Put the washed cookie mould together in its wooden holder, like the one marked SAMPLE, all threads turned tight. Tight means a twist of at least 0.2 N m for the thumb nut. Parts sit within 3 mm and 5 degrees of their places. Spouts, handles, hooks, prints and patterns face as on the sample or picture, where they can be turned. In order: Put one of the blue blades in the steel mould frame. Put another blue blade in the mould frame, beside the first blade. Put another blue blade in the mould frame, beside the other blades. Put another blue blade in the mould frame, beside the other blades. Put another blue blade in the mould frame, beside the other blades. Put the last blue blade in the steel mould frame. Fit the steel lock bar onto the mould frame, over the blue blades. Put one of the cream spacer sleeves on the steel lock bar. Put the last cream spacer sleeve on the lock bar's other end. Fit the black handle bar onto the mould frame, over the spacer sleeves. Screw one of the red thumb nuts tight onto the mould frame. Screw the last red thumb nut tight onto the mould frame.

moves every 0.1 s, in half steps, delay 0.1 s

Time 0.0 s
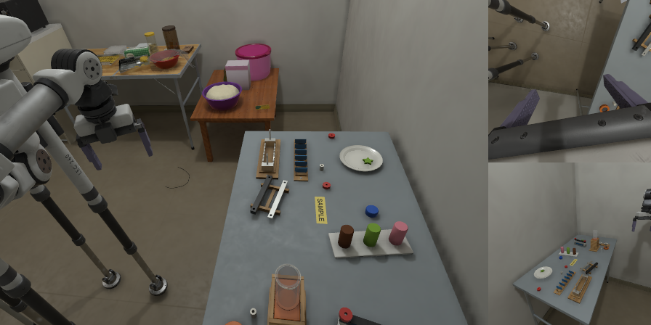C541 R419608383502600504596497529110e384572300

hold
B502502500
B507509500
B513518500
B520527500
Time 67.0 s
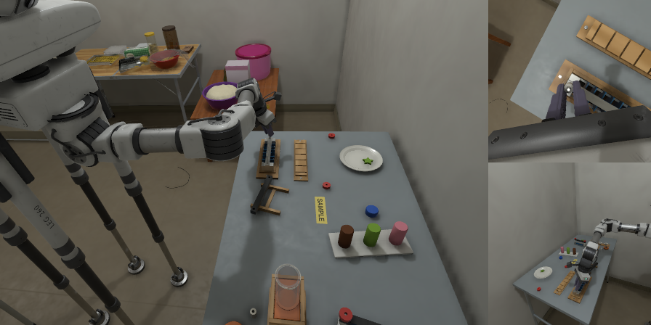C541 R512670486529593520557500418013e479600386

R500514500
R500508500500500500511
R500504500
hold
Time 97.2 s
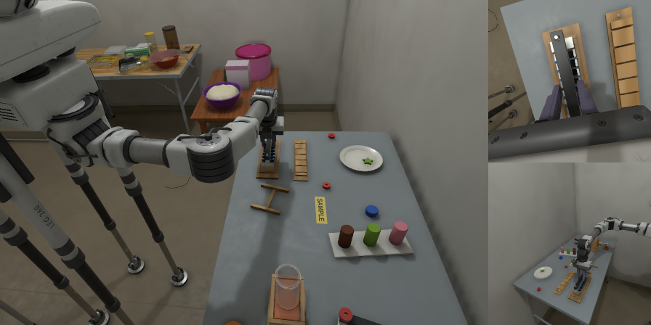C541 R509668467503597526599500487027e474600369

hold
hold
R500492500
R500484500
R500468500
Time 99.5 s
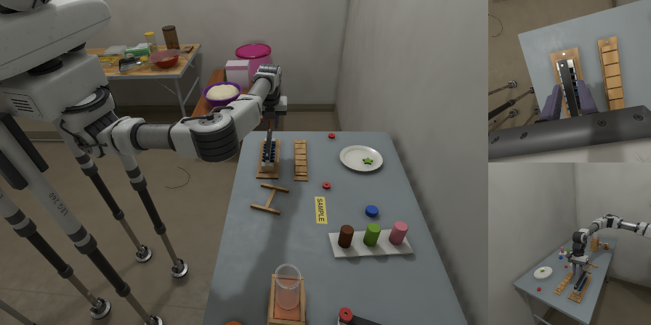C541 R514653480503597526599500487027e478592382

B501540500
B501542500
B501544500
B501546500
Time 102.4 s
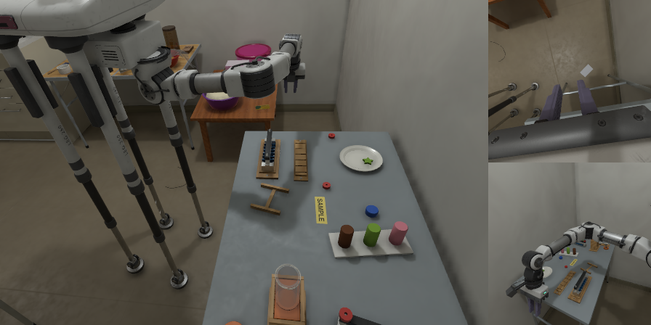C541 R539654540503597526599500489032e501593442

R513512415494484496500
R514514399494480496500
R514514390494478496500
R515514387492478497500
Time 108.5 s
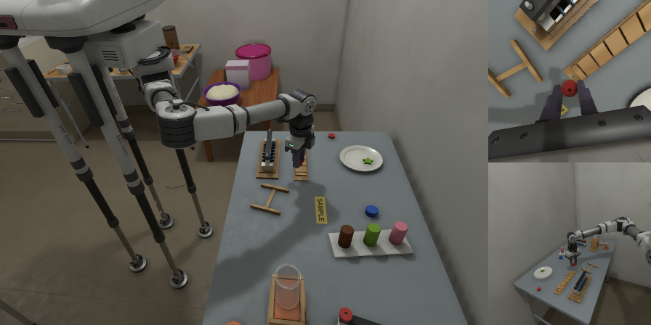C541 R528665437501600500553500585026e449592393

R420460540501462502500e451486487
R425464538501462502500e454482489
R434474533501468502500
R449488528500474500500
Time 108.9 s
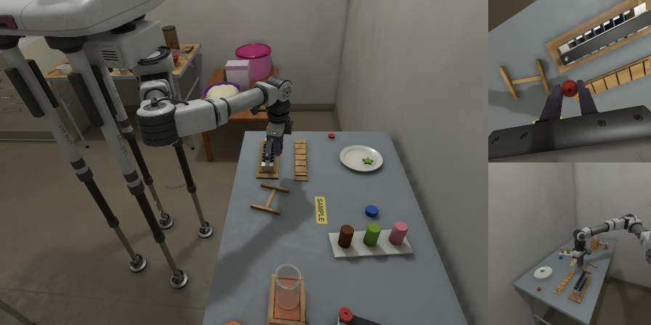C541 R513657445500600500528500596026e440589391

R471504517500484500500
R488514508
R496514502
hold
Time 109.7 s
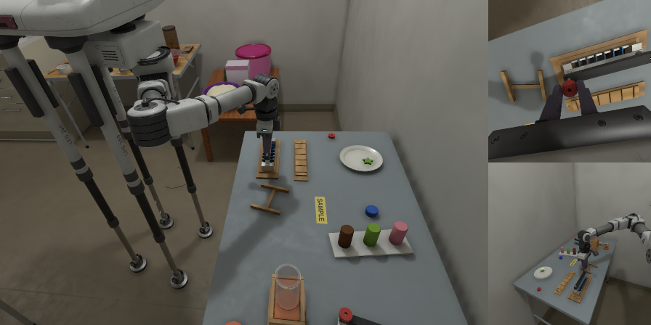C541 R507659448500600500519500598026e438590391

R497512499
R497512499
hold
hold
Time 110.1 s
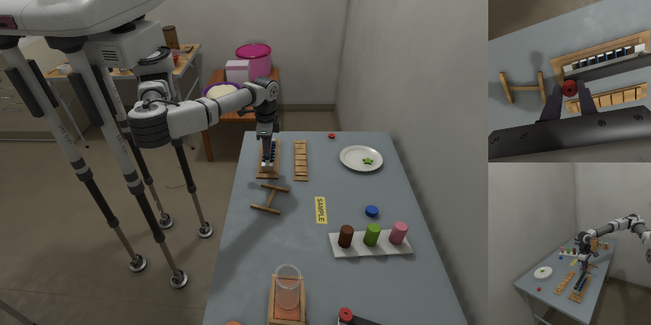C541 R506661448500600500519500598026e438591390

hold
R500500500
R500504500
R500508500
R500508500
R500508500
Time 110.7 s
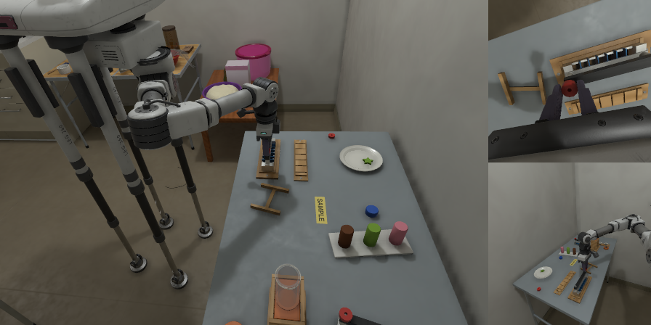C541 R506662448500600500519500598026e438591390

R500506500
R500506500
R500506500
R501506502
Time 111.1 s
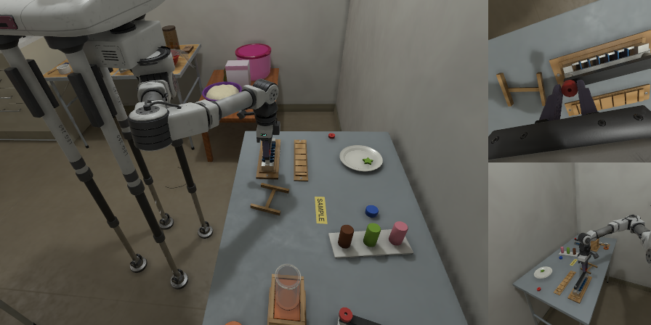C541 R506663448500600500519500598026e438592390

R501506502
R500506500
R500500500
hold
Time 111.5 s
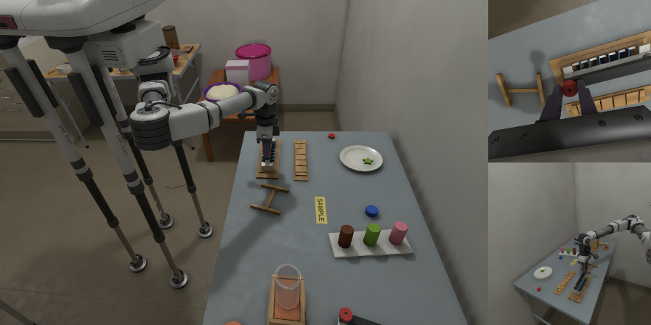C541 R506663448500600500519500598026e438592390

hold
hold
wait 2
R500500500502526499500
R500500500500554500500
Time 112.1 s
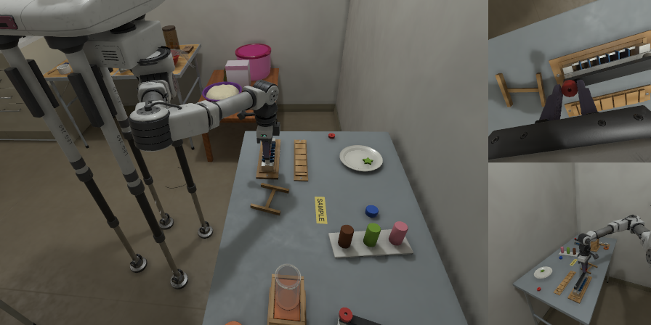C541 R506663448500600500530500595026e438592390

R500500500500586500500
R500502500502604499500
R500502500500616500500
R500502500500620500500
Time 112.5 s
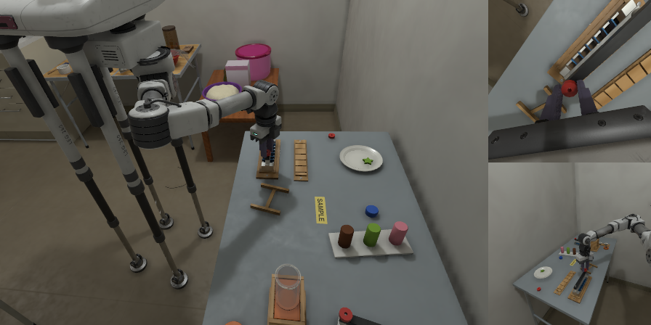C541 R506663448500600500579500561026e438590391

R500502500500620500500
R500502500497620499500
R500502500498620501500
R500502500498620501500
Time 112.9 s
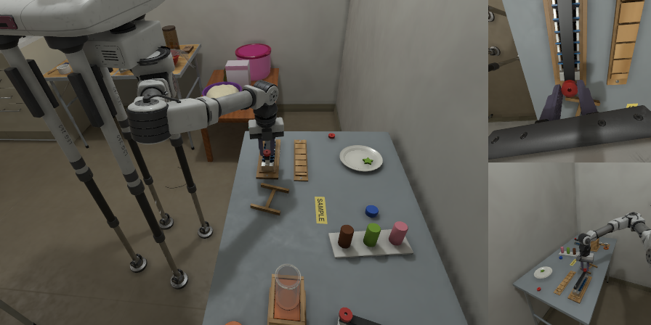C541 R507663448500600500596500472026e438587391

R500502500500620500500
R500502500498620501500
R500502500498620501500e504486504
R500502500498620501500
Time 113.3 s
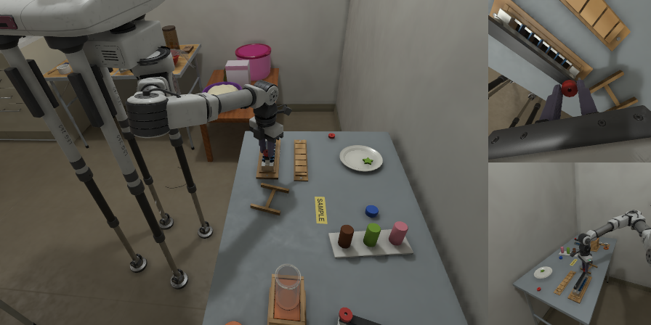C541 R506663448500600500544500410026e439583392

R500502500500620500500
R500502500498620501500
R500502500498620501500
R500502500498620501500
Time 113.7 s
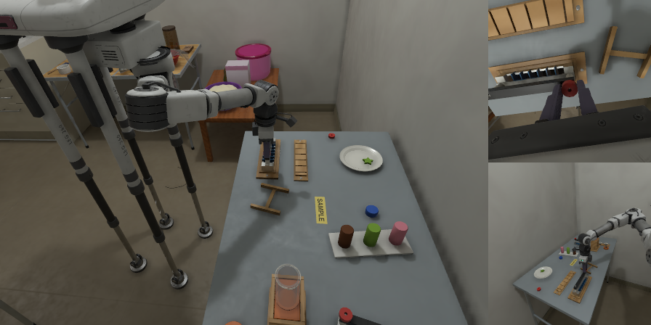C541 R507664448500600500473500404026e439580393

R500502500498620501500
R500502500498620501500e502504499
R500502500498620501500e502522495
R500502500498620501500
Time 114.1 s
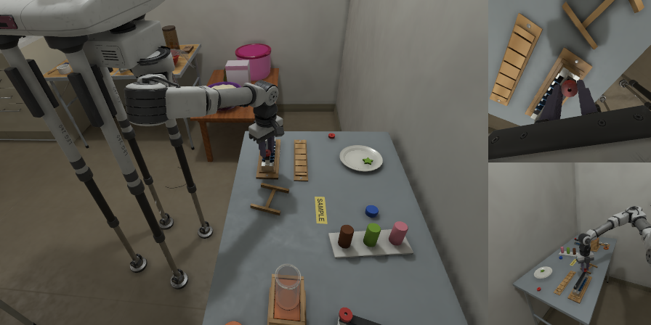C541 R507664448500600501411501455026e439580393

R500502500498620501500
R500502500498616501500
R500502500499602503500
R500502500499580503500e504490504
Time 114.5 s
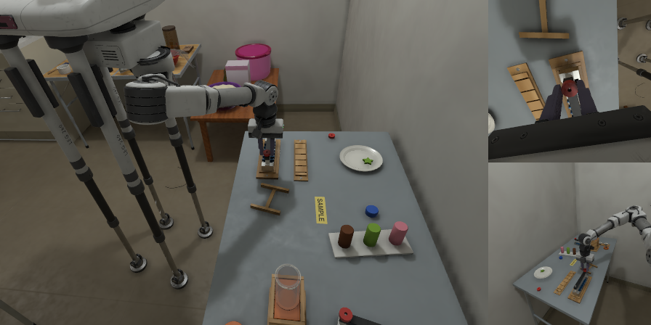C541 R507664448501600500405501531026e439576394

R500502500499546503500
R500502500500518500500
hold
hold
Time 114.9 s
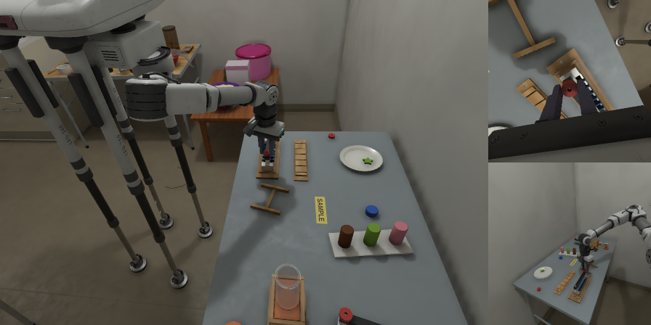C541 R507664448501600500414501551026e439576395

hold
R500502500499498503510
hold
hold
R500502500500492500500
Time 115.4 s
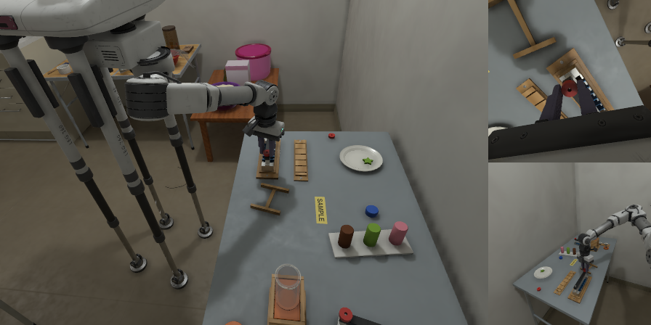C541 R507664448500600500414500550034e440576395

R500500500500474500500
R500498500500450500500
R500500500501420502500
R500500500503398501500
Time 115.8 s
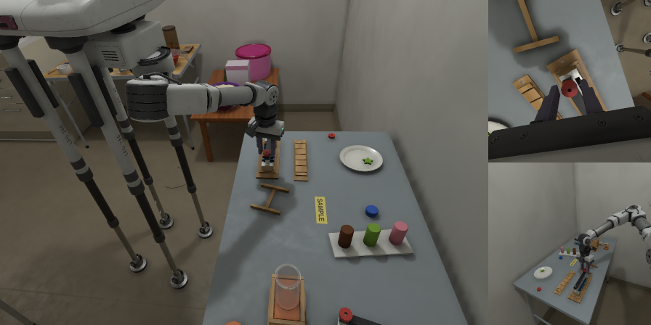C541 R507664448500600500404500529036e440577394

R500500500502386499500
R499500498500384500500
R500500500500382500500
R500500500500382500500
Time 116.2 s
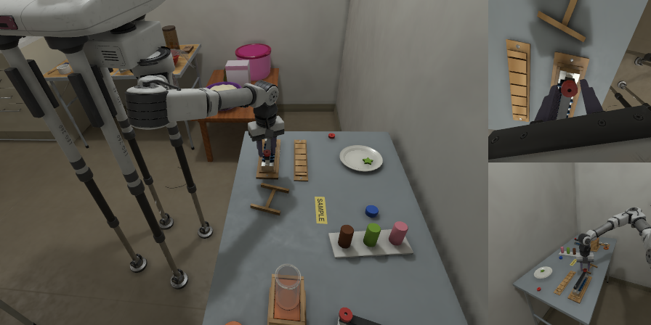C541 R506664448500600500417499444036e439581393

R500500500502382499500e496526493
R500500500502382499500
R500500500501382502500
R500500500500382500500
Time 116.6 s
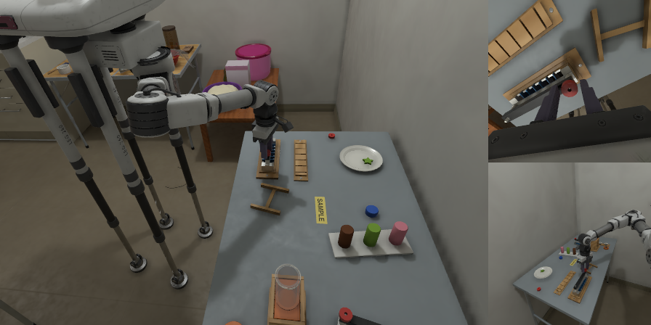C541 R506664448500600500484500401036e439585392

R501500502500384500500
R500500500502384499500
R500500500501382502500
R500502500500382500500
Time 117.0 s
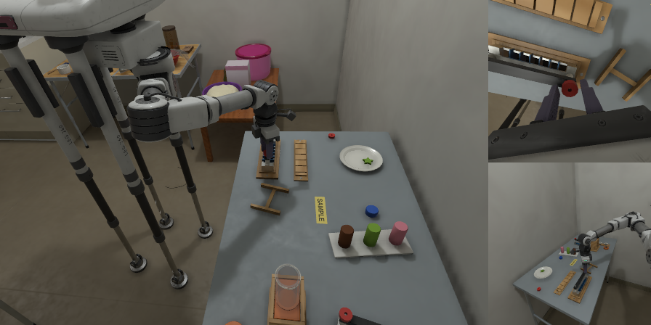C541 R506664448500600500552500415036e439588391

R500500500500382500500
R500500500503382501500e498520496
R500500500501382502500
R500502500502384499500
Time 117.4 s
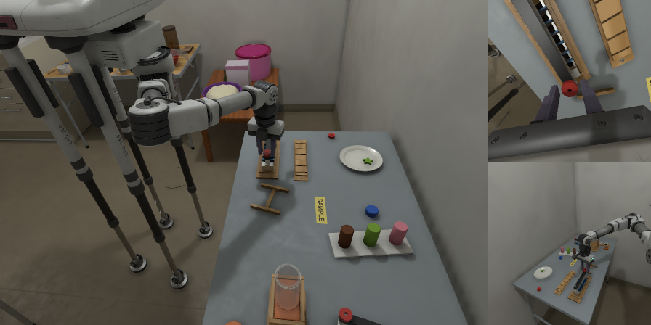C541 R506664448500600500598500480036e438591390

R500500500500384500500
R500500500500382500500
R500500500500382500500
R500500500503382501500
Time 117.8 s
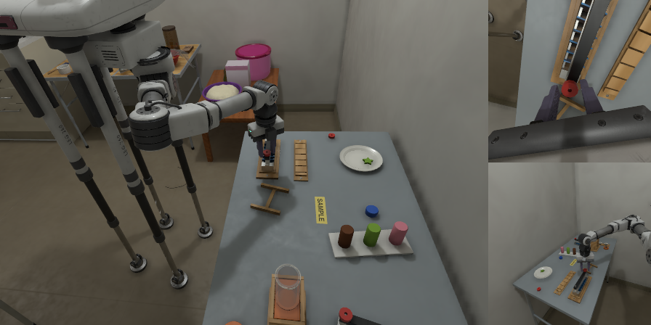C541 R506664448500600500582500558036e438593390

R500500500501382502500
R500500500500382500500
R500500500500384500500e498518496
R500500500500386500500
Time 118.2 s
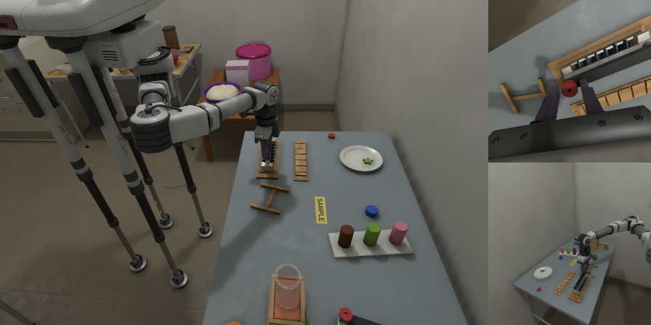C541 R506664448500600500514500599036e438595390

R500500500501400502500
R500500500500420500500
R500500500500454500500
R500500500500482500500
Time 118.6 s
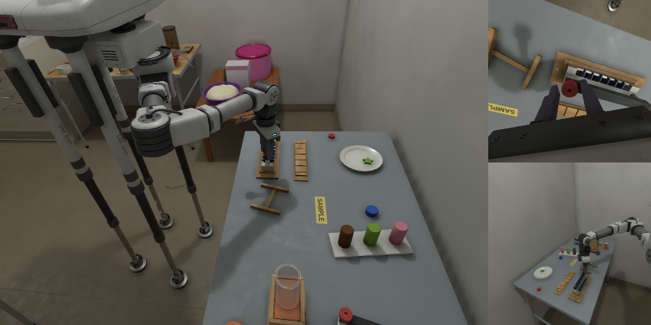C541 R506664448500600500450500587036e438596390

hold
hold
R500500500500502500464
hold
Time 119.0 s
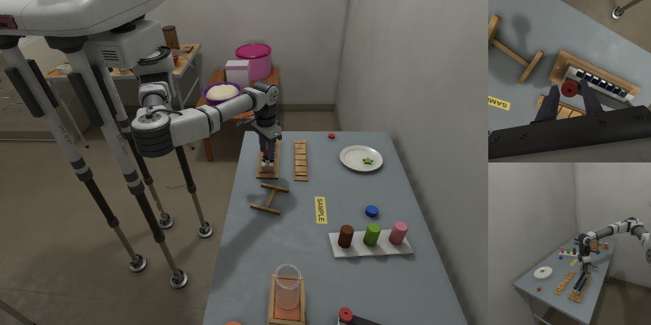C541 R506664448500600500449500586036e438596390

R500500500500502500500
R500500500500506500500
R500500500500526500500
R500500500500550500500
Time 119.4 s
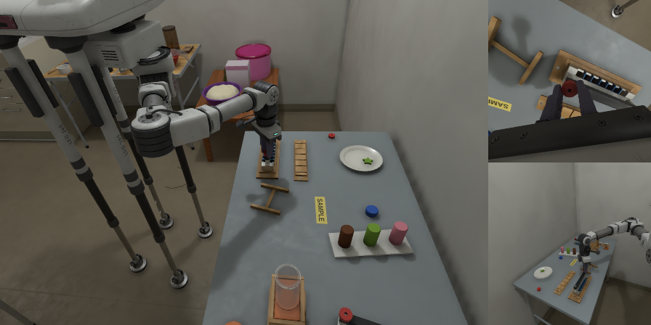C541 R506664448500600500460500592025e438596390

R500500500500580500500
R500500500500602500500
R500500500500614500500
R500500500497616499500
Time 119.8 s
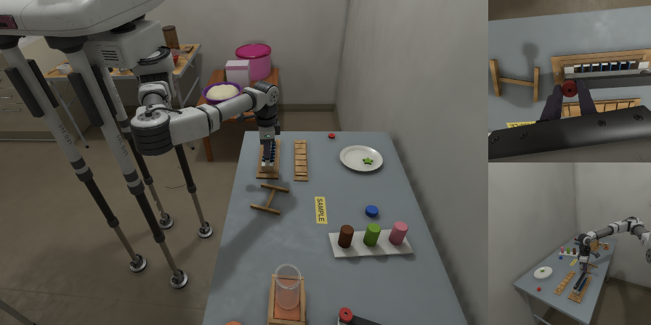C541 R506664448500600500519500598025e438595390

R500500500497618499500
R500500500498618501500
R500500500500618500500
R500500500500616500500
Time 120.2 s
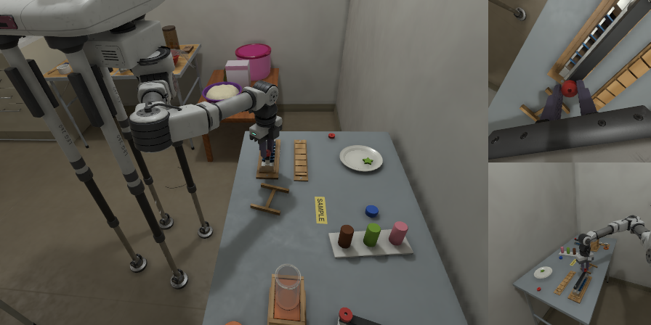C541 R506664448500600500589500545025e438592390

R500500500500618500500e501496502
R500500500498618501500
R500500500498618501500
R500500500498618501500
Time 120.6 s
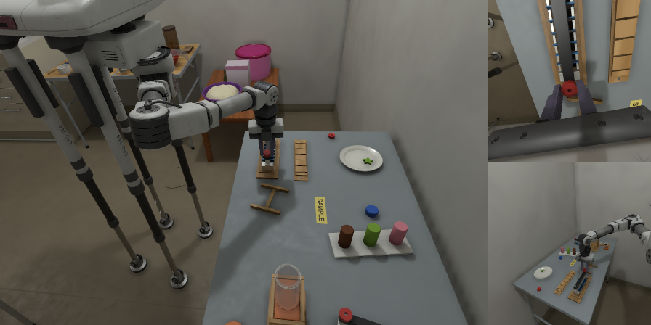C541 R506664448500600500594500466025e438590391

R500500500500618500500
R500500500500618500500
R500500500499618498500
R500500500498618501500
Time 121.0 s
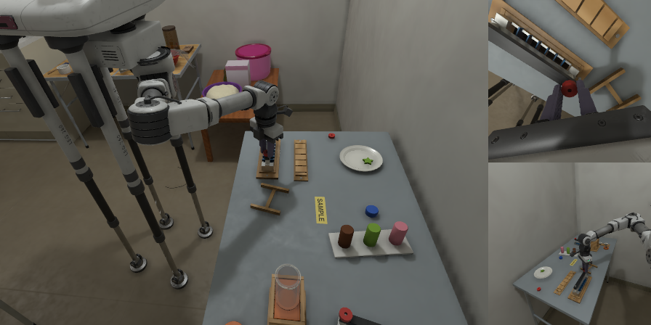C541 R507664448500600500549500413025e439588391

R500500500498616501500e504490503
R500500500498616501500
R500500500497618499500
R500500500497618499500
